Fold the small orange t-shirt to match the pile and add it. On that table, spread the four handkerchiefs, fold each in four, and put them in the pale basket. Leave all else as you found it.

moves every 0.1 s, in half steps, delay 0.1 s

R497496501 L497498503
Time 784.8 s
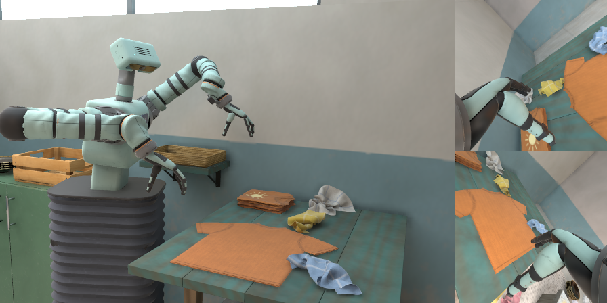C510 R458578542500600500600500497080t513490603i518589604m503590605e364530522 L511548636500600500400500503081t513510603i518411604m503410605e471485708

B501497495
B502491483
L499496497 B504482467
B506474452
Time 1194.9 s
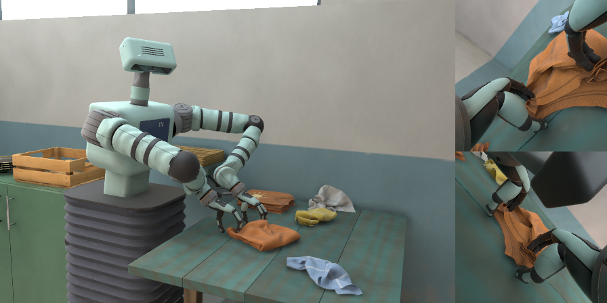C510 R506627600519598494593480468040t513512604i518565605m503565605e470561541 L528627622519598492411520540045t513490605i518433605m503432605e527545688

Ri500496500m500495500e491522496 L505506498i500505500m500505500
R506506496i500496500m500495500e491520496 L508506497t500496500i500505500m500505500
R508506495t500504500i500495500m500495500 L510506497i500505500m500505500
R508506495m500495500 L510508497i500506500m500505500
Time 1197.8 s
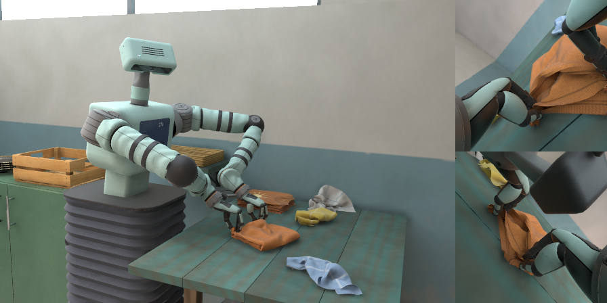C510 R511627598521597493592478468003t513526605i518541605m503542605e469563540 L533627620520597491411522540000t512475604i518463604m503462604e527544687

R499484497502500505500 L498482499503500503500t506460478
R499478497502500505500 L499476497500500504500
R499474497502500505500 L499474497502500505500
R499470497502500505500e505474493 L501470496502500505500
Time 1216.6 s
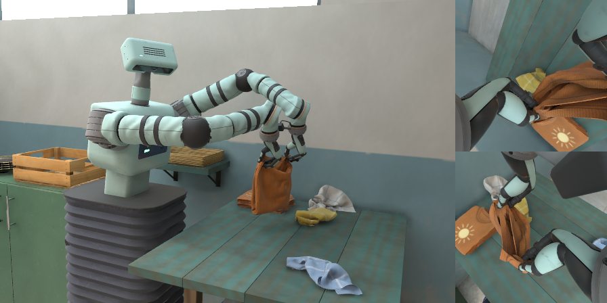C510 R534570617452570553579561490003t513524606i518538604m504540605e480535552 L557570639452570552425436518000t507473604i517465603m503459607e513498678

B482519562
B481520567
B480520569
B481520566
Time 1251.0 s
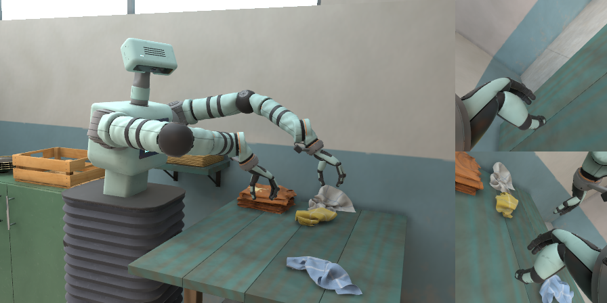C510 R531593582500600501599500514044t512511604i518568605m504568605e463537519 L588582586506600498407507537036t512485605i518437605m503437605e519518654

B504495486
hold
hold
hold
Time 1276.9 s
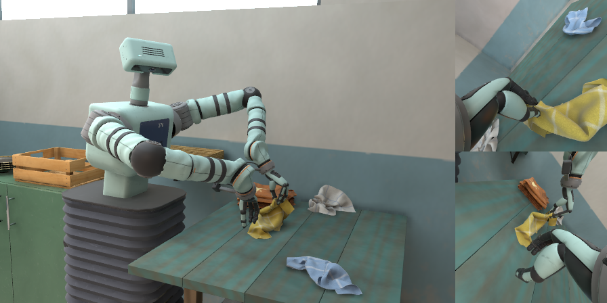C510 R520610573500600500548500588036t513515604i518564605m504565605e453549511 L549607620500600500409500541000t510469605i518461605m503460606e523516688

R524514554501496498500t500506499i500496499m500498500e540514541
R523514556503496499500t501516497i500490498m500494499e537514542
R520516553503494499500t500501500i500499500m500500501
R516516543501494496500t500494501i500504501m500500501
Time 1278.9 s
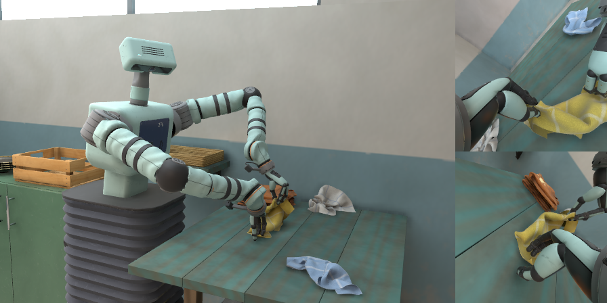C510 R529628592502600503541497591033t512517604i518562605m504562605e464563528 L549607621500600500409500541000t510469605i518461605m503460606e523515688

Rm500501500
R498502499t500503500i500498500m500497500
R497502501t500505500i500496500m500495500
R499502504t500504500i500496500
R500502504t500505500i500496500m500495500
R500502504i500496500m500495500
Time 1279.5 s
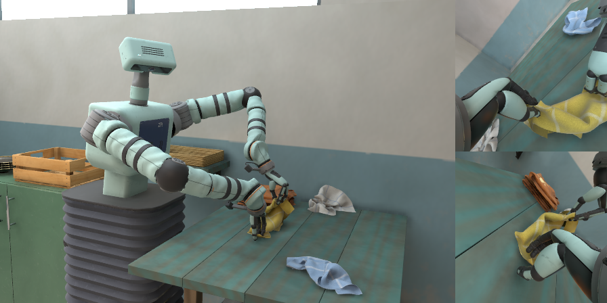C510 R529628592502600502541497591028t513518604i517559605m504558605e464563529 L549607620500600500409500541000t510469605i518461605m503460606e523515688

R500502506t500505500i500496500m500495500
Rt500505500i500496500m500495500
R499502504t500505500i500496500m500495500
R499504504t500506500i500496500m500495500
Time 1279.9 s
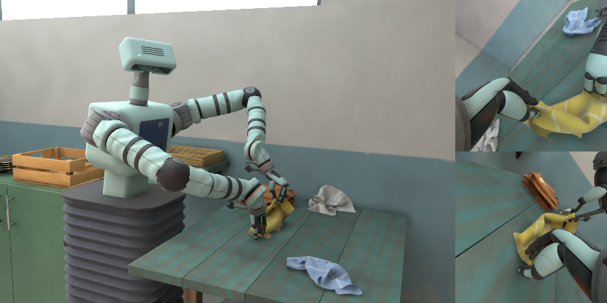C510 R529628593502600502541497591021t512520605i517554605m504552605e465563529 L549607620500600500409500541000t510469605i518461605m503460606e523515688

R500504504t500507500i500496500m500495500
R500504506t500508499i500496500m500495500
R500504506t500509499i500496500m500495500
R500504506t501509499i500496500m500495500
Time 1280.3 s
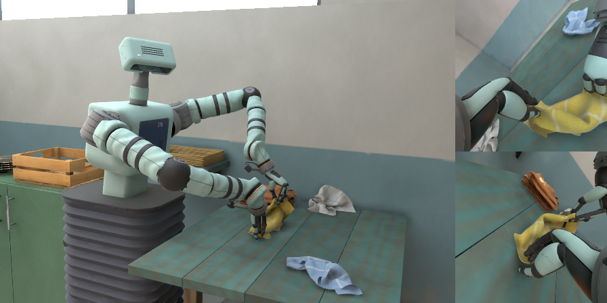C510 R530628594501600502541497591012t512523605i517549605m504546605e465563530 L549607620500600500409500541000t510469605i518461605m503460606e523515688

R499504504t501508499i500496500m500495500
Rt500507499i500496500m500495500
Rt500506500i500496500m500496500
Rt500505500i500496500m500501500
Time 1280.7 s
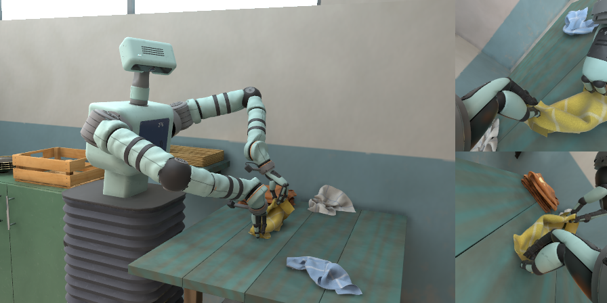C510 R530628595502600502541497591000t513530605i517543605m504540605e466564531 L549607621500600500409500541000t510469605i518461605m503460606e523515688

Rt500503500i500496499m500501500
Rt500509497i500495498m500497499 L498498499
Rt502524490i499486494m501490496
Rt505536480i498478488m501486493
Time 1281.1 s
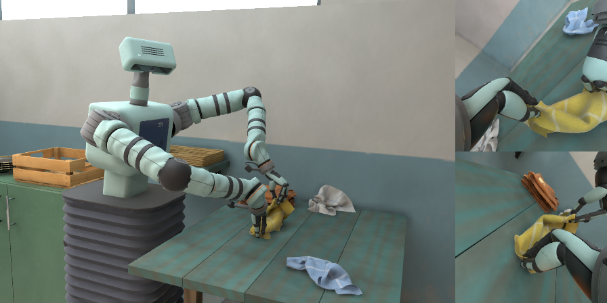C510 R530628595502600503541497591000t513531605i518541605m503541605e465564531 L549607621500600500409500541000t510469605i518461605m503460606e523516688

Rt506540475i498476485m502486492
Ri498476485
R497498503
R497492503t505538476
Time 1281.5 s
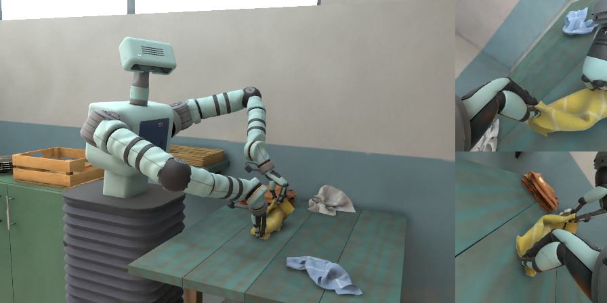C510 R530628594502600503541497591000t514534604i518540605m504535604e465564531 L549607620500600500409500541000t510469605i518461605m503460606e523516688

R497486501497500501500m501490493
R499478504
R499474504497500501500
R499472504497500501500
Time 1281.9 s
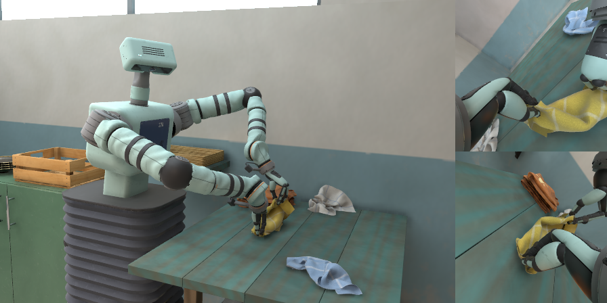C510 R530625595501600501541499591000t514535604i518541605m504534603e467561530 L549607621500600500409500541000t510469605i518461605m503460606e523515688

R499472504497502501500e509476499
R499470504e509476499
R500466504500504500500e505480498
R499468502e503482499
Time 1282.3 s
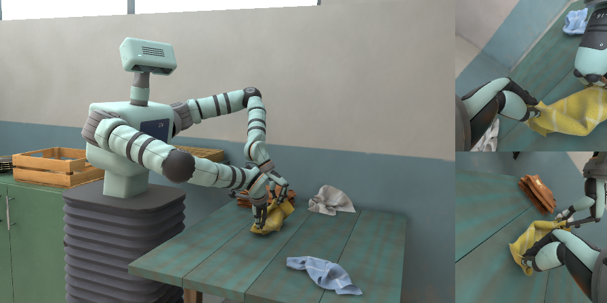C510 R531619596500600500542500591000t514535604i518541605m504534603e468555530 L549607621500600500409500541000t510469605i518461605m503460606e523516688

R497474501500502500500
R497482503500502500500
R497490501
hold
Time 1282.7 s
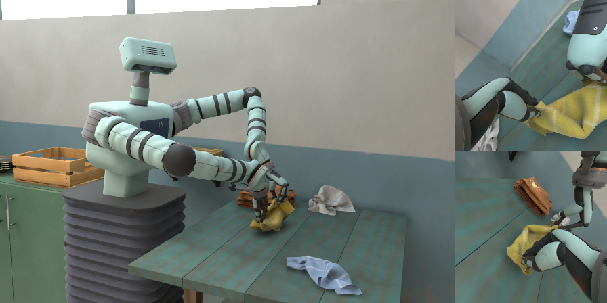C510 R531615596500600499544500590000t514535604i518541605m504534603e468553529 L549607621500600500409500541000t510469605i518461605m503460606e523515688

hold
hold
Lt507467483i497517490m501509494
Lt504491495i499494500m500491499
Lt503513499i501478501m499480499
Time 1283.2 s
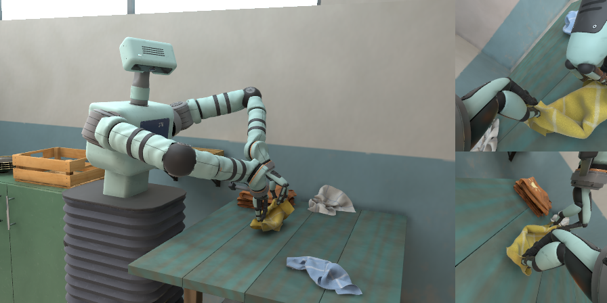C510 R531615596500600500544500590000t514535604i518541605m504534603e468552529 L549607621500600500409500541000t510469605i518460605m505458606e523515688

Lt503519500i500476500m498479499
Lt501522501i499479499m499482499
Lt500511501i499491500m500492500
Lt500503500
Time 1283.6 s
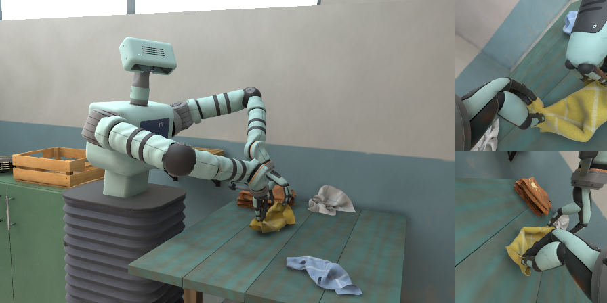C510 R531615596500600500544500590000t514535604i518541605m504534603e468553529 L549607621500600500409500541038t513486604i518435605m503435605e523515688

hold
Li500501500
hold
hold
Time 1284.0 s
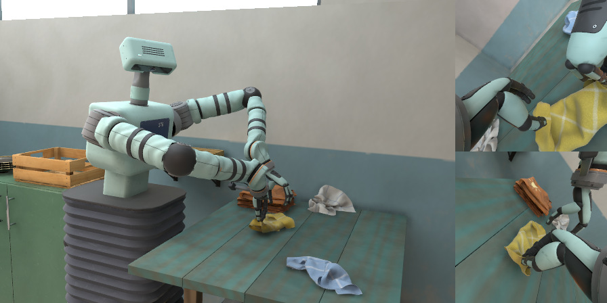C510 R531615596500600500544500590000t514535604i518541605m504534603e468553529 L549607621500600500409500541040t513487604i518435605m503434605e523515688

hold
R498496499500502500500
L497496501
R497494501500502500500 L499494504
R497492501500504500500 L500494504
R496490499 L500492506
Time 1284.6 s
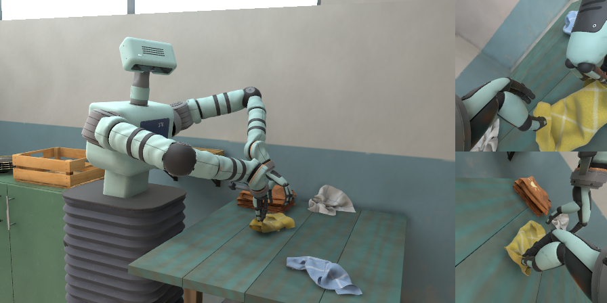C510 R531614596500600499545501589000t514535604i518541605m504534603e468552529 L549606621500600500409500541040t513487604i518435605m503434605e523515689

R496488499500504500500 L499490508
R496486499 L500490511
R496484499501504498500 L501488513
R497478497503508499500 L501486513
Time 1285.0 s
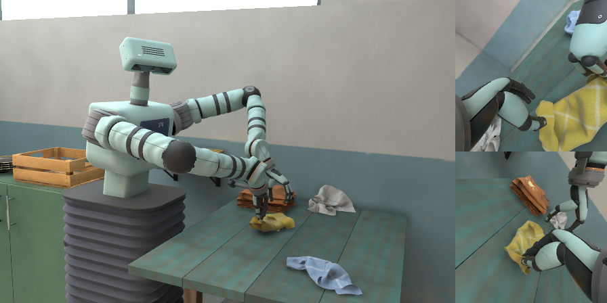C510 R531612596500600499548500588000t514535604i518541605m504534603e468550528 L550605623500600500409500541040t513487604i518435605m503434605e522514691

R496472494503514499500 L502486516
R494460489503518497500 L504482519
R489448483503520497500 L504476523
R489436479503520497500 L507472526
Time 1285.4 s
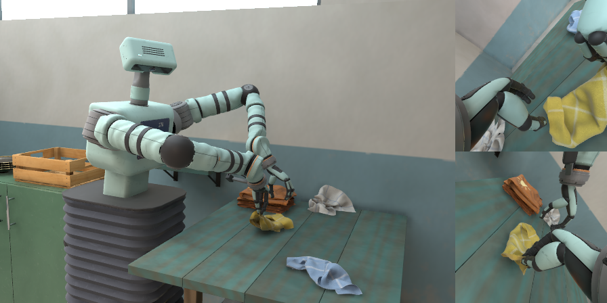C510 R530605594502600502557498582000t514535604i518541605m504534603e466543523 L551602627500600500409500541040t513487604i518435605m503434605e520512696

R490428477505520498500 L506472528e486480520
R489424474505520498500 L506474528
R489424474503520497500 L507476526e487492529
R492426477503520497500 L504478523e488500530
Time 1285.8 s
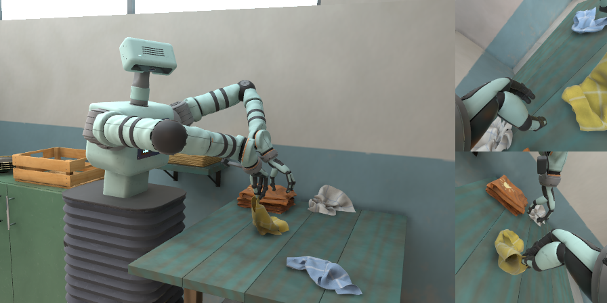C510 R528589589505600504570493572000t514536604i518542605m504534603e460532517 L553597633500600500409500541040t513487604i518435605m503434605e516508703

R492430482503520497500 L503482520e491504522
R491432484503518497500 L502486518e493504519
R493434484503518497500 L501488515
R493436484501518496500e481454495 L499488514
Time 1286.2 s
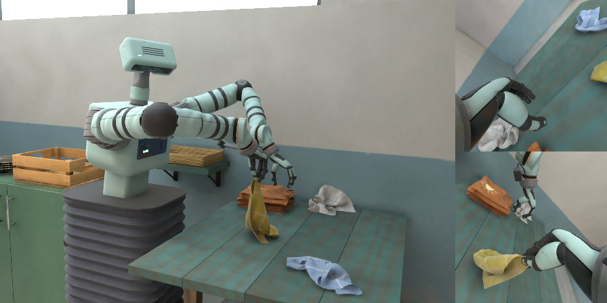C510 R527574585508599506579490560000t515536604i518542605m504534603e455522513 L554593638500600500409500541040t513487604i518435605m503434605e514509708

R492436486501518496500 L499488514
R492434486501518496500 L499488513
R492432488501518496500 L498488512
R494434489503518497500 L498492512
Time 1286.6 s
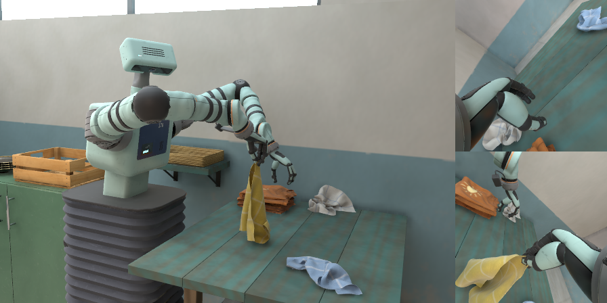C510 R526560581512599506587486548000t515536604i518542605m504534603e451512513 L554591641500600500409500541040t513487604i518435605m503434605e512508711

R494436489504518495500 L496494509
R495444490501516496500 L495494507
R497458492501510498500
R497476497501506498500
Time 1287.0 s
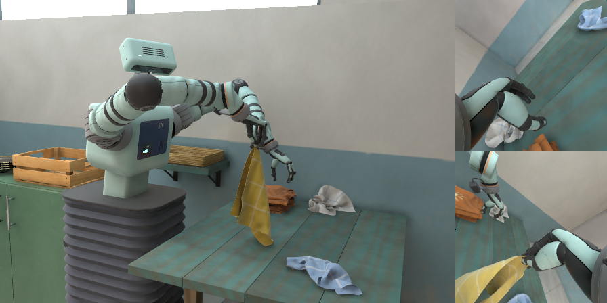C510 R526547579515599506591483537000t515536604i518542606m504534603e447506513 L554591643500600500409500541040t513487604i518435605m503434605e511508713

L497498501
hold
hold
L498496499
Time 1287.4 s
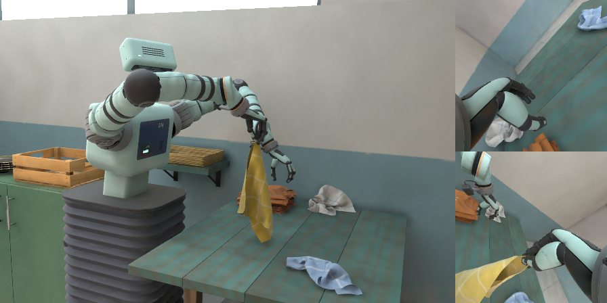C510 R526546579516598506592483535000t515536604i518542606m504534603e447505513 L554591643500600500409500541040t513487604i518435605m503434605e511508713

hold
hold
L497496497
hold
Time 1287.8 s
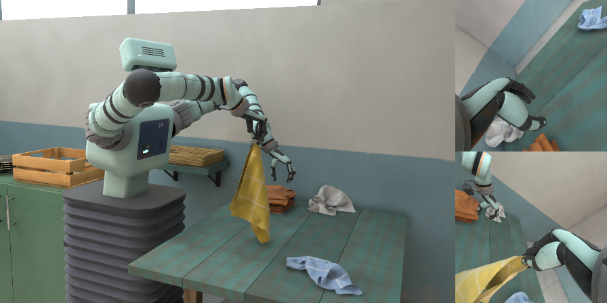C510 R526546579516598506592483535000t515536604i518542606m504534603e447505513 L554591643500600500409500541040t513487604i518435605m503434605e511508713

L498496499
hold
hold
hold
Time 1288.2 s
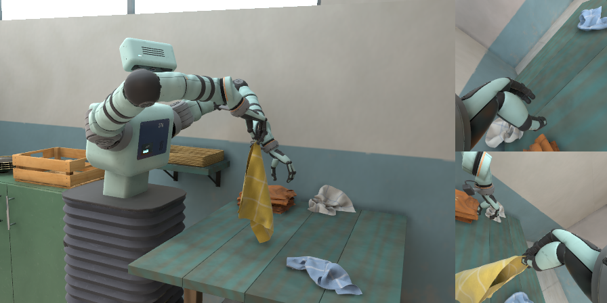C510 R526546579516598506592483535000t515536604i518542606m504534603e447505513 L554590643500600500409500541040t513487604i518435605m503434605e511508713

hold
hold
hold
hold
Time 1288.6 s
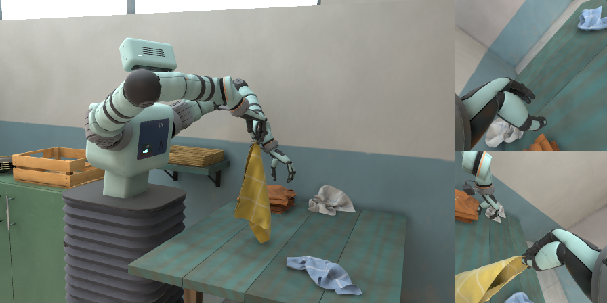C510 R526546579516598506592483535000t515536604i518542606m504534603e447505513 L554590643500600500409500541040t513487604i518435605m503434605e511508713

hold
hold
hold
hold
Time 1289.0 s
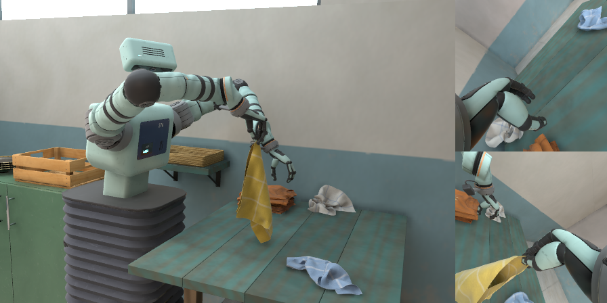C510 R526546579516598506592483535000t515536604i518542606m504534603e447505513 L554590643500600500409500541040t513487604i518435605m503434605e511508713

hold
hold
hold
hold
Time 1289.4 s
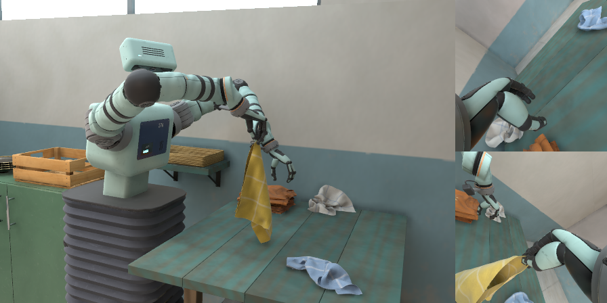C510 R526546579516598506592483535000t515536604i518542606m504534603e447505513 L554590643500600500409500541040t513487604i518435605m503434605e511508713

hold
hold
hold
hold
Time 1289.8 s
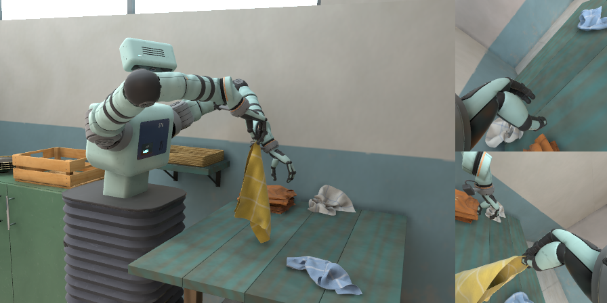C510 R526546579516598506592483535000t515536604i518542606m504534603e447505513 L554590643500600500409500541040t513487604i518435605m503434605e511508713

hold
hold
hold
hold
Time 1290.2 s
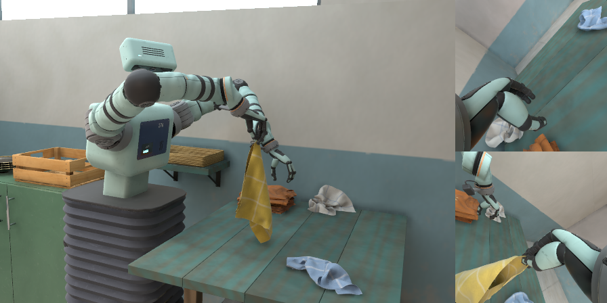C510 R526546579516598506592483535000t515536604i518542606m504534603e447505513 L554590643500600500409500541040t513487604i518435605m503434605e511508713

hold
hold
R486492492
R474488484
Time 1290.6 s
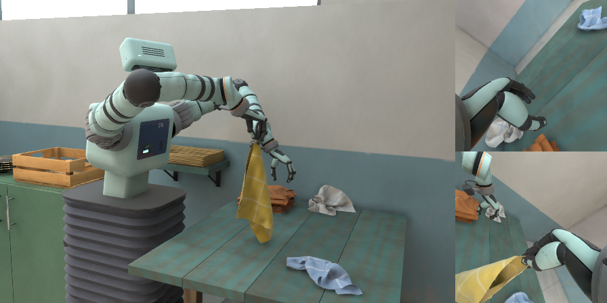C510 R525546579516598506592483535000t515536604i518542606m504534603e446505512 L554591643500600500409500541040t513487604i518435605m503434605e511508713

R461486474500498500500
R452486468
R450486468500498500500
R450486468500496500500
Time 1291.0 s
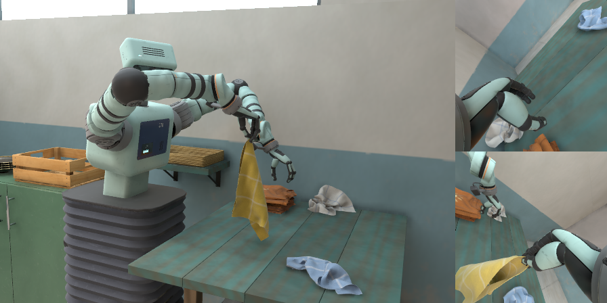C510 R517543573517598506592482536000t515536604i518542606m504534603e436504507 L554590643500600500409500541040t513487604i518435605m503434605e511508713

R451488470
R451490470499498502500
R453490471499498502500
R454492474499496502500
